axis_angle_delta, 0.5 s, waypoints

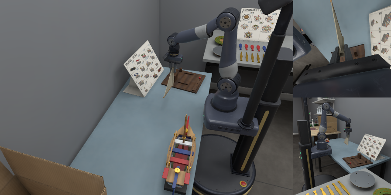R 412 -114 1000, 1 0 -100, 98 -21 1, 16. Base. Camera 234 1110 1788, 22 -74 -64, -97 -26 -4

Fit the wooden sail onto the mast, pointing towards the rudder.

position: -5.0 17.0 9.5; rotation: 0.08 0.12 0.99 3.3; gripper: 0.0
